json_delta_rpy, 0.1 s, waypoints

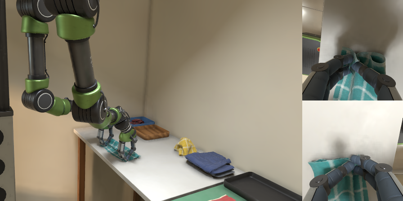R 472 133 818, 0 1 -100, -100 -7 0, 0, tips 0 -5 145, 12 4 147, -12 8 147. L 458 357 818, 0 0 -100, 99 14 0, 0, tips 0 6 145, 12 -7 147, -12 -6 147. Base. Camera -159 -983 1376, 55 81 -20, 83 -55 6

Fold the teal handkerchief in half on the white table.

{"right": {"position": {"x": -2.8, "y": -0.9, "z": -2.0}, "rotation": {"roll": 0.0, "pitch": -0.1, "yaw": 0.0}, "grip": 0.02, "thumb": {"thumb_x": 0.0, "thumb_y": -9.0, "thumb_z": -1.0}, "index": {"index_x": 0.0, "index_y": 10.0, "index_z": -1.0}, "middle": {"middle_x": 0.0, "middle_y": 7.0, "middle_z": -2.0}}, "left": {"position": {"x": -4.4, "y": 0.5, "z": -2.0}, "rotation": {"roll": 0.0, "pitch": 0.1, "yaw": -0.1}, "grip": 0.01, "thumb": {"thumb_x": 0.0, "thumb_y": 8.0, "thumb_z": -1.0}, "index": {"index_x": 0.0, "index_y": -8.0, "index_z": -1.0}, "middle": {"middle_x": 0.0, "middle_y": -8.0, "middle_z": -1.0}}, "base": {"forward": -0.4, "left": 0.0, "turn_left": 0.0}}
